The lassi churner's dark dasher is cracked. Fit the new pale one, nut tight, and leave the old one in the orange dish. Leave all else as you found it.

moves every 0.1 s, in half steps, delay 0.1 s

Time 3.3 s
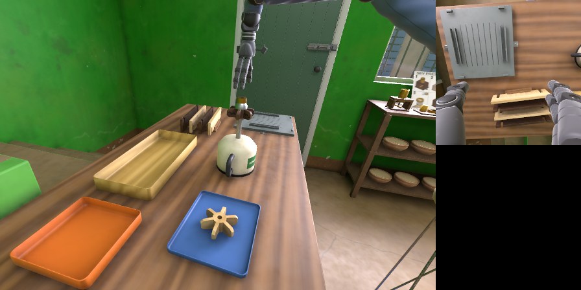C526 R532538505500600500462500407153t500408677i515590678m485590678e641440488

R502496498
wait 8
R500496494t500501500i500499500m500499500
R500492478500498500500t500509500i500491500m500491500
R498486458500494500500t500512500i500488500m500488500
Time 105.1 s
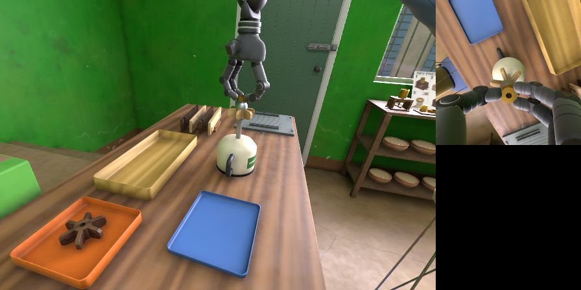C526 R519536407500600500430500571019t500478659i515518659m485519659e616422455

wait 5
R502498498500518500500t500506497i500494497m500494497
R502498498500544500500t500507497
R502498498500562500500m500493497
R502498498500566498500
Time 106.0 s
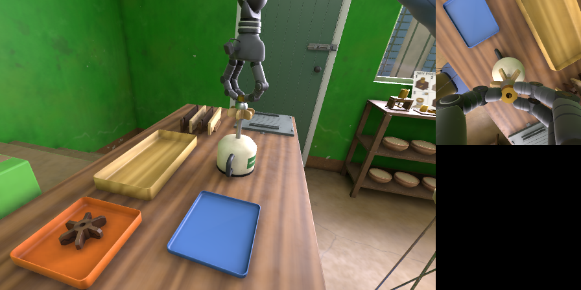C526 R519536407500600500440500580019t500478659i515518659m485519660e616423457

R502498498500566498500
R502500498500568500500
R502500500500568500500
R502498500498568500500
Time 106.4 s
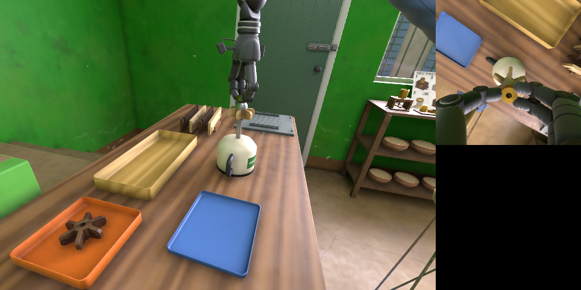C526 R519536407500600501484499599019t500478659i515518659m485519660e614427459

R502498500498568500500
R502500500500566500500
R502500500500566498500
R502500500500566498500
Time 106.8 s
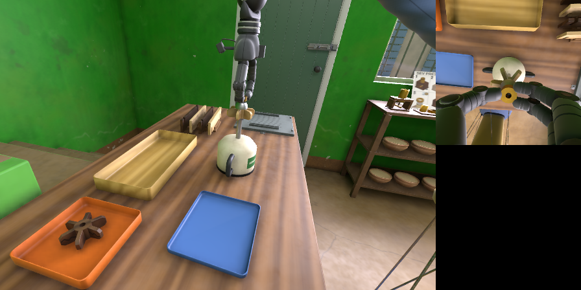C526 R519536408500600500533500595018t500477659i515518659m485518659e613432463

R502500500500568500500
R502500500500568500500
R502500500500568500500
R502500500500568500500
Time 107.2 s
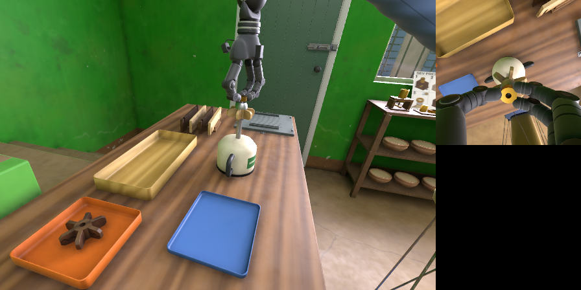C526 R519536408500600500573500568018t500477659i515517659m485518659e611436465

R502500500500568500500
R502498500500566500500
R502500502500566500500
R504500502500568500500
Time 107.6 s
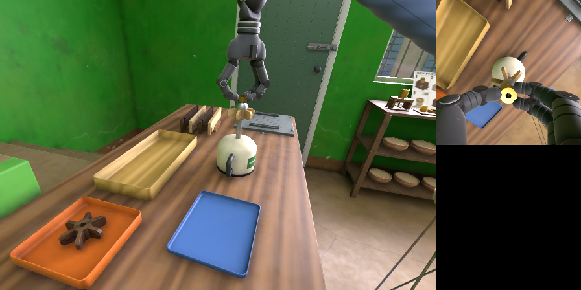C526 R519536408500600500596500526018t500477659i515517659m485518660e610439467

R504500502500568500500
R504500502500568500500
R504498502500568500500
R504500502500568498500
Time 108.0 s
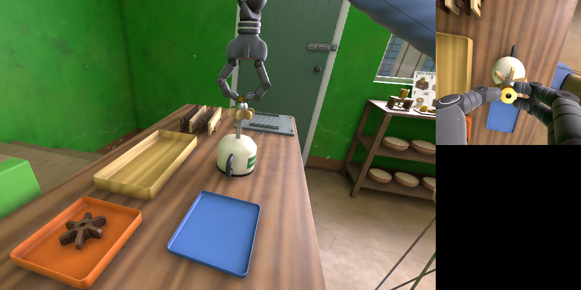C526 R519536408500600500598500478018t500477659i515517659m485519660e609443469

R504500500500566500500
R504500502500566500500
R504498502500568500500
R504500500500568500500
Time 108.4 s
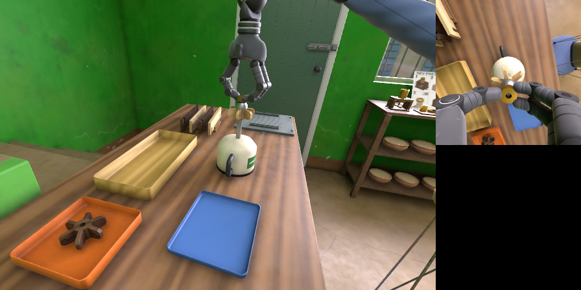C526 R519536408500600500576500436019t500477659i515517659m485519660e608446471

R504500500502568500500
R506500500500566498500
R506500500500568498500
R504498500500568500500
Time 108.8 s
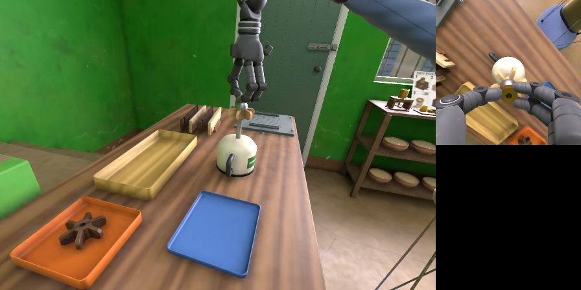C526 R519536408500600500537500407018t500478659i515518659m485519660e608446471

R504500500502566500500
R506500500502566500500
R506500498500568500500
R504498498500568500500
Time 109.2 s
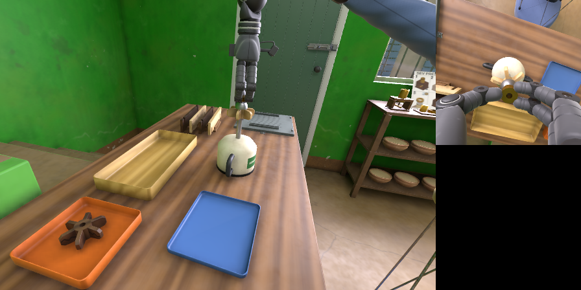C526 R520536408500600500489500401019t500478659i515518660m485520660e608446471

R504500498500568498500
R504500498500566498500
R504500498500568500500
R504500498502568500500
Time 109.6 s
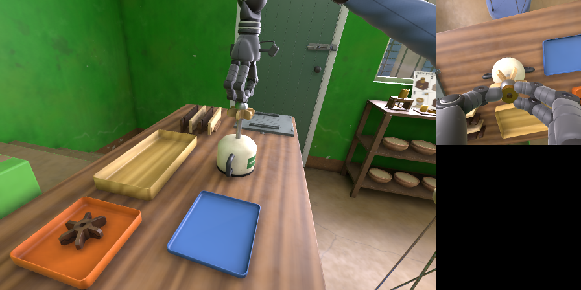C526 R520536408500600499444500417018t500479659i515519660m485520660e608446471

R504498498502566498500
R502500498500566498500
R502500498500568500500
R502500498500568500500
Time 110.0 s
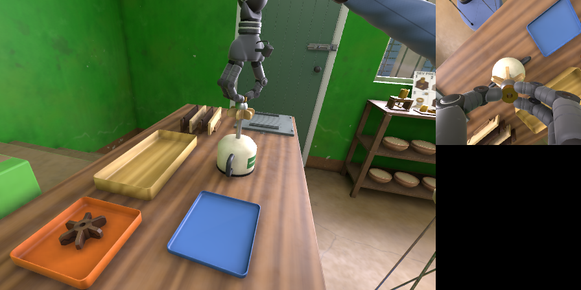C526 R520536408500600500412500453018t500479659i515519660m485520660e608446471

R502500498500568498500
R502500498500566498500
R502500498500566498500
R502498498500566500500
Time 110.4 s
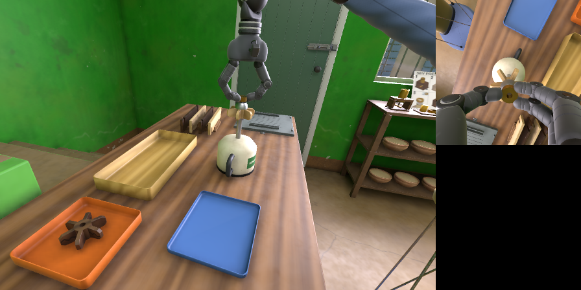C526 R520536407500600500400500500018t500479659i515519660m485520660e608446471

R502498500500552500500
hold
R502498500500506498500
hold
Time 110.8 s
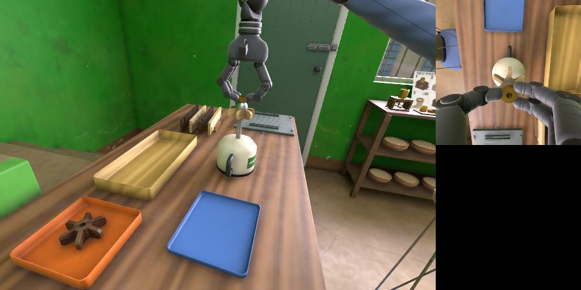C526 R520536407499600500406499534018t500478659i515519660m485519660e608447471

R502496498500500500500m500493497
R502498498500504500500t500503499i500497499m500497499
R502498500500508500500t500499500i500501500m500500499e502494498
R502498500500508500500t500498500i500502500m500502500e504490496
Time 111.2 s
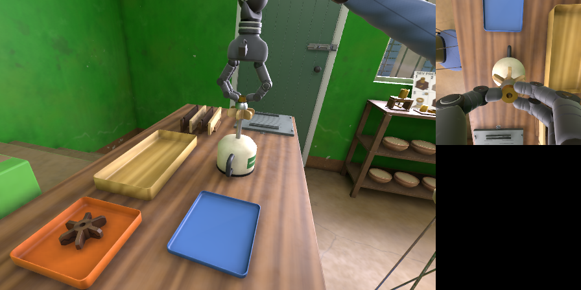C526 R520536407500600500406500535018t500478659i515519660m485520660e608446471

Rt500497500i500503500m500503500
R502498500t500496500i500504500m500504500
hold
Ri500503500
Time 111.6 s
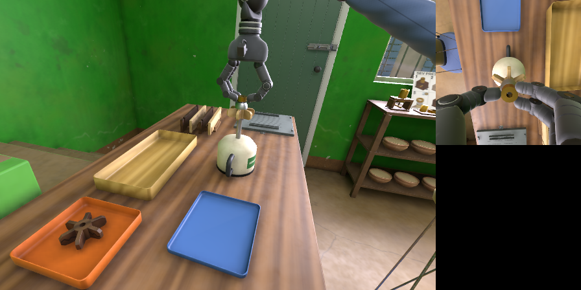C526 R520536408500600500408500539024t500475659i515522660m485522660e609444470

hold
Rm500501500
R500496494
hold
hold
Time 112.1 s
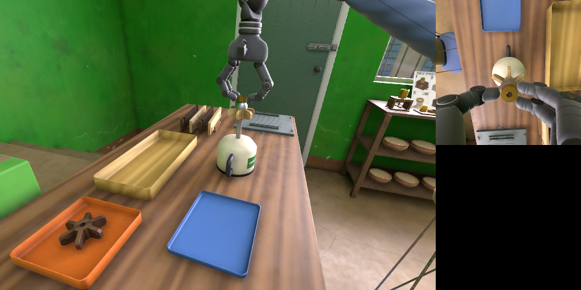C526 R520536407500600500408500539029t500473659i515525660m485524660e609444470

R502498496
hold
R502498498500492500500e500496496
R500496498500460500500e506482490
R500496498500426500500
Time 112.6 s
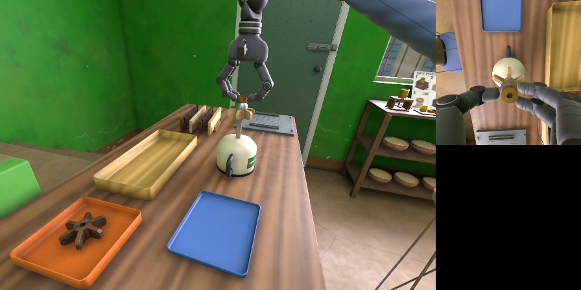C526 R520536407500600500407500537029t500473659i515525660m485525660e609444469

R500496498500406500500e506480490
R500496498500402500500
R500496498500402502500
R502498498500398502500e508482490
